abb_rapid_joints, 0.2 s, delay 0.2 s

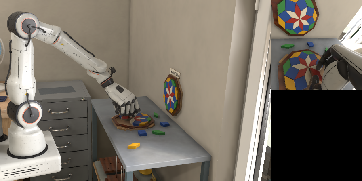R joints -19 -3 130 -64 48 100, 551 59 39, 17 13 -98, 60 -80 -1, 9, tips 25 44 155, 26 84 157, 9 64 89, -15 60 80, -31 59 73. Torso joints 413. Base. Camera -21 -1311 618, 39 87 -28, 92 -40 3
MoveAbsJ [-18.5,-3.1,130.5,-63.9,47.5,99.9], vmax, fine, tool0;
g_MoveTo 8.5;
Set_thumb [24.5,44.4,154.9];
Set_index [25.8,84.2,156.6];
Set_middle [8.9,64.2,89.1];
Set_ring [-14.5,60.3,79.8];
Set_little [-30.9,59.0,72.6];
Set_torso [412.9];
Set_base [0.0,0.0,0.0];

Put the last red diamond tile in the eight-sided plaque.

MoveAbsJ [-18.5,-3.0,130.7,-64.7,47.7,100.3], vmax, fine, tool0;
g_MoveTo 0.0;
Set_thumb [24.6,50.1,152.6];
Set_index [26.4,78.5,154.8];
Set_middle [8.9,64.3,89.1];
Set_ring [-14.9,60.7,79.3];
Set_little [-30.3,58.9,72.6];
Set_base [0.0,-0.1,0.0];
